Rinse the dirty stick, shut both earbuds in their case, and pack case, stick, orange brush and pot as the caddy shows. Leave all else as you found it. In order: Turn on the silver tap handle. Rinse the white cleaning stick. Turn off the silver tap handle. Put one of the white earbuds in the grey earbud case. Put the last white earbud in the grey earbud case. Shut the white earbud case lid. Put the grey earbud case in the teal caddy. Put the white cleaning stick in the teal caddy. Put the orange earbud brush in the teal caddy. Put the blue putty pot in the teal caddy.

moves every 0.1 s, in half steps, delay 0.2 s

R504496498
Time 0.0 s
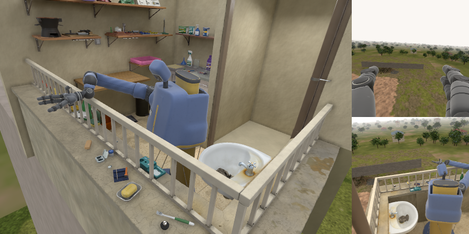C526 R316629541430507429429500570152t500408677i515590678m485590678e325629704

hold
R504490498e499500507
R504484498e500490508
R504478498e499486507
R504472498e500484506
R504464498e500476506
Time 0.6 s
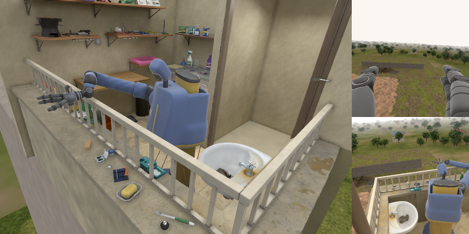C526 R316627541430507429429500570152t500408677i515590678m485590678e325626704

R504460498e500470506
R503452500e500464506
R503454500e500466506
R504458498e500468506
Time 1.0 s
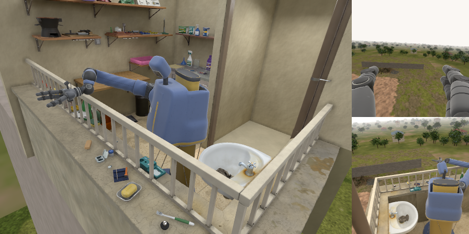C526 R316619541430507429429500570152t500408677i515590678m485590678e325618703

R504462498e500470506
R504468498e499476507
R504462498e499472507
R504458498e499468507
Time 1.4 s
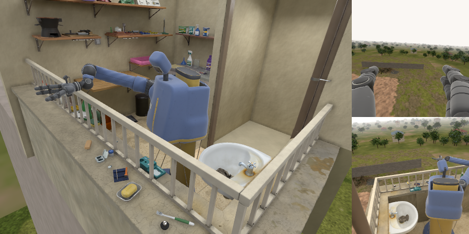C526 R316611541430507429429500570152t500408677i515590678m485590678e325611703

R504456498e499466507
R504456498e499466507
R504456498e499464507
R504454498e499464507
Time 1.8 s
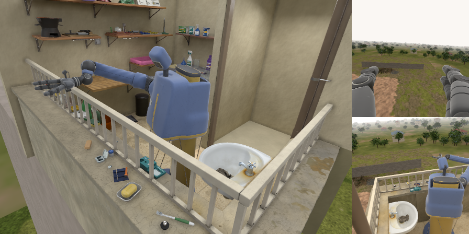C526 R315602541430507429429500570152t500408677i515590678m485590678e325602703

R506452500e499462507
R506452500e499462507
R504452498e500462508
R504456498e499464507
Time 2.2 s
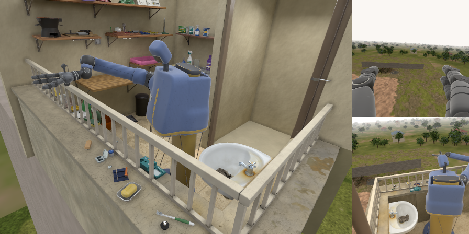C526 R316592541430507429429500570152t500408677i515590678m485590678e325592703

R504454498e499464507
R504454498e499464507
R504452498e499462507
R504452498e500462508
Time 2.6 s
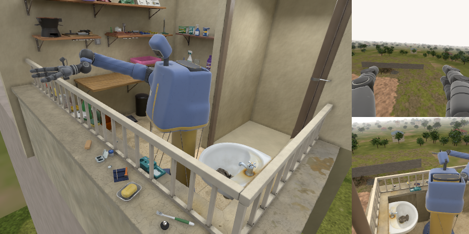C526 R316583541430507429429500570152t500408677i515590678m485590678e325583703

R504452498e500464508
R504456498e499468507
R504458498e499466507
R504456498e500464508
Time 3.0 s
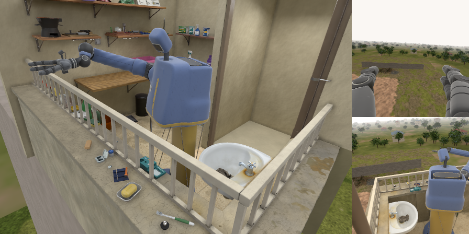C526 R315572541430507429429500570152t500408677i515590678m485590678e325573703

R506460500e500468508
R506460500e499472507
R504460498e499472507
R504460498e499470507
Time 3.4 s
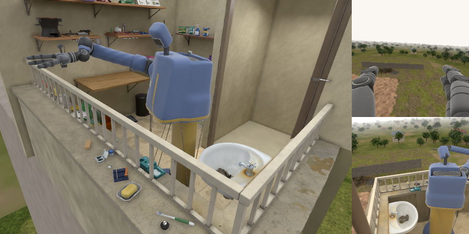C526 R316565541430507429429500570152t500408677i515590678m485590678e325565703

R504462498e499470507
R504458498e499468507
R504456498e499466507
R504452498e499464507
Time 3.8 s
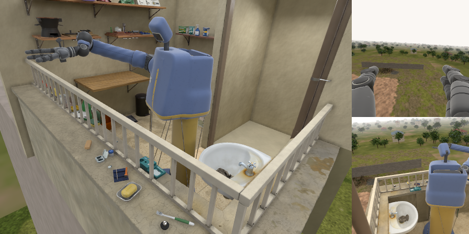C526 R315557541430507429429500570152t500408677i515590678m485590678e325556703

R507456498e500464508
R507460498e500470508
R504464498e499474507
R504460498e497472509
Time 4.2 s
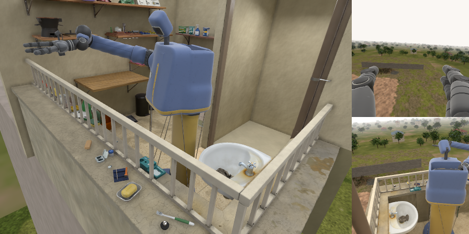C526 R316548541430507429429500570152t500408677i515590678m485590678e325547703

R504456498e499466507
R504456498e500466508
R507462498e500472508
R506464500e497476509
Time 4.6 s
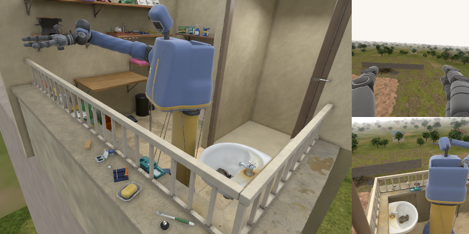C526 R315539541430507429429500570152t500408677i515590678m485590678e325539703

R504464498e497474509
R504466498e499472510
R506474497e499480510
R504480498e499488510
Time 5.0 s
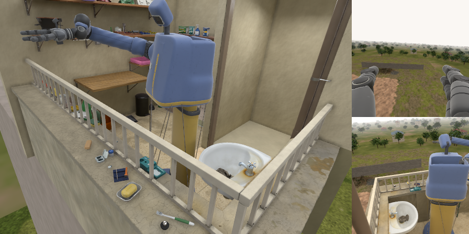C526 R315532541430507429429501570152t500408677i515590678m485590678e325532703

R504486498
hold
hold
hold
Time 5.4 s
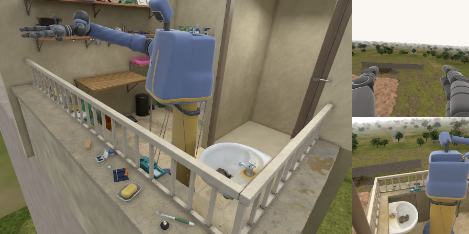C526 R315529541430507429429500570152t500408677i515590678m485590678e325529703

hold
R507496498
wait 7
R527504495507496498500t500504500i500496500m500496500
R551514493514490497500t500512500i500488500m500488500
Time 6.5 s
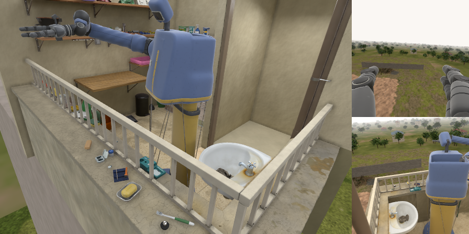C526 R315529541430507429429500570152t500408677i515590678m485590678e325529703

R577524488520482497500
R593532486527478495500t500510499i500490499m500490499
R599536486530476495500t500508499i500490499m500490499
R601540483528474493500t500507500i500489500m500489500e502480486
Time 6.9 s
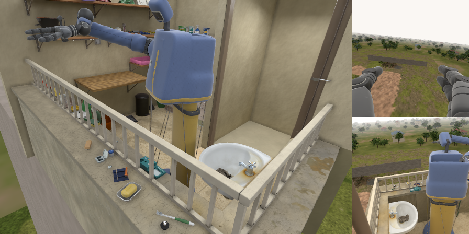C526 R330535539439519423421493561134t500421677i515577678m485577678e326524700

R601540483528472493500t500506500i500488500m500488500e501484490
R601540486527470495500t500506500i500495500m500495500e501490490
R602540488525468496500t500507500i500495500m500495500
R602536488524468495500t500508500i500496500m500496500
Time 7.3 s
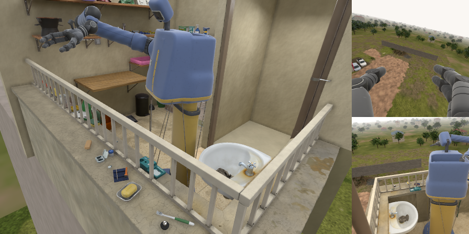C526 R352545536456537418410486541113t500429677i515565678m485565678e327518695

R600534490522466494500t500498500i500497500m500497500
R603534490521466495500t500505501i500492500m500492500
R603534493518464495500t500503500i500499500m500499500
R602532494518464495500e495516482
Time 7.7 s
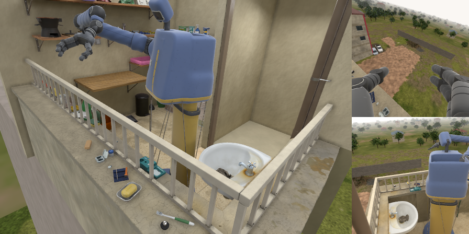C526 R374554534478552417403484516105t500433677i515561678m485561678e327518689

R602532497518464495500t500505500i500498500m500498500e496514477
R603534501517464494500t500501500i500501500m500501500e496518475
R603536504517464491500
R601536507517464491500
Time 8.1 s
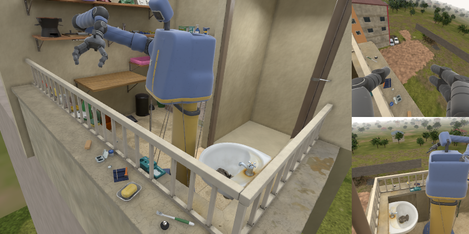C526 R396562534501563422402487489097t500439677i515559678m485559678e327519682

R595538510514464491500
R592536510511464491500
R577530509508470491500
R557522507507480493500
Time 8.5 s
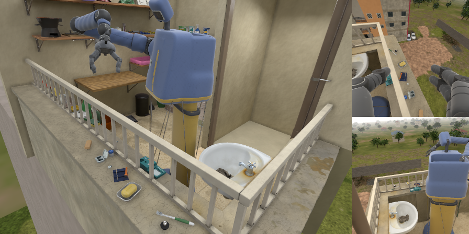C526 R417570537524570432407495463099t500438677i515560678m485560678e326525674

R533510503504488496500
R513502501
hold
hold
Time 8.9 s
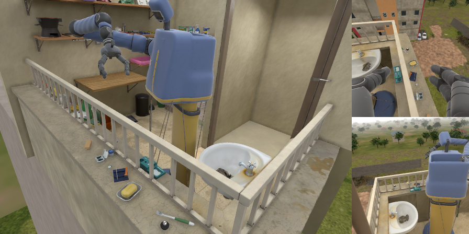C526 R424574538532571437412499453099t500438677i515560678m485560678e325529670

hold
hold
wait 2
R507498496
hold
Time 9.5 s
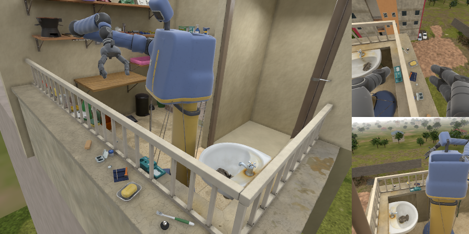C526 R424574538533571437412500453099t500438677i515560678m485560678e325529671

R506498497
hold
hold
R504494498
R504484498e498488511
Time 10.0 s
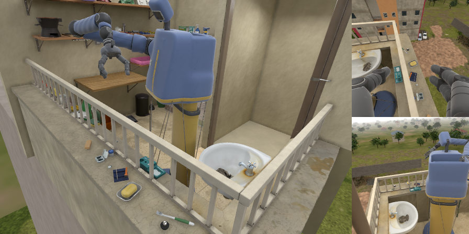C526 R425574538533571437412500453099t500438677i515560678m485560678e325529670

R504468498e498472511
R504454498e499462510
R506454500e497466509
R504458498e496470507
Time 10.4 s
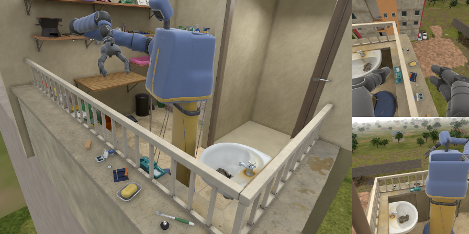C526 R425569538533571437412500453099t500438677i515560678m485560678e326522670

R503458497e495468509
R501458499e497464509
R503458500e497466509
R506460500e497468509
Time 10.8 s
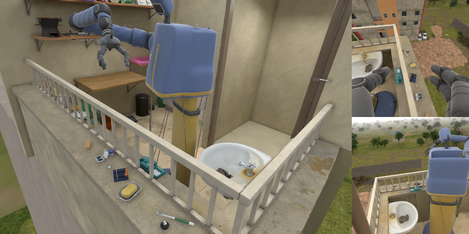C526 R424558538533571437412500453099t500438677i515560678m485560678e326514670

R507472498e496478507
Re495492506
R503498497
hold
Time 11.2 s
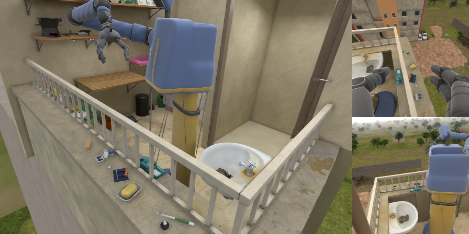C526 R425553538533571437412499453099t500438677i515560678m485560678e326507670

hold
hold
B500500501
B499500505
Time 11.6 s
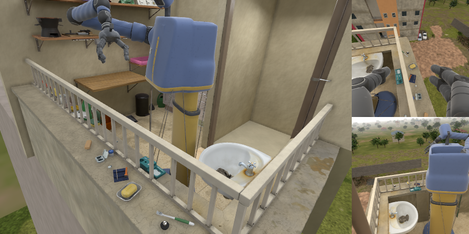C526 R424553538533571437412500453099t500438677i515560678m485560678e326507670

B497499513
B494498521
B492498529
B491497537
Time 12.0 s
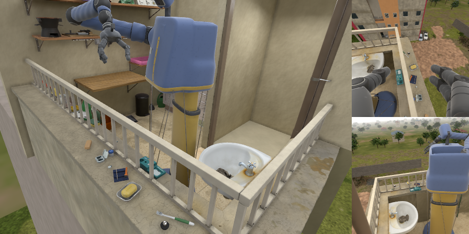C526 R429553536535571439413500450099t500438677i515560678m485560678e326507664

B489496545
B487496552
B486495558
B485495564
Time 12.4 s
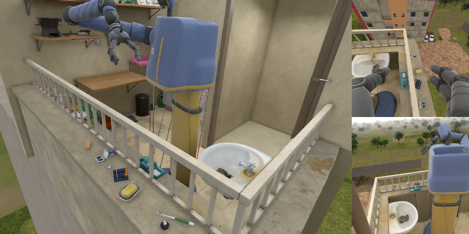C526 R448553531543571444421500439099t500438677i515560678m485560678e328507645

B483494568
B482494572
B481493577
B481493580
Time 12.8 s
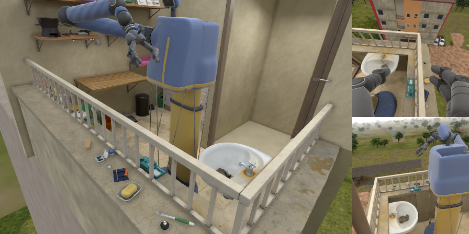C526 R477553527553571454435500424099t500438677i515560678m485560678e337507615

B480493581
B480493582
B480493584
B480493583
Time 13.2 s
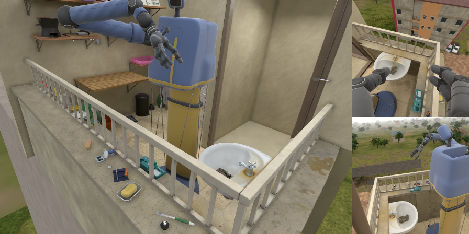C526 R512553531563571468455500411099t500438677i515560678m485560678e355507582

B480493580
B480493579
B481493577
B482494572
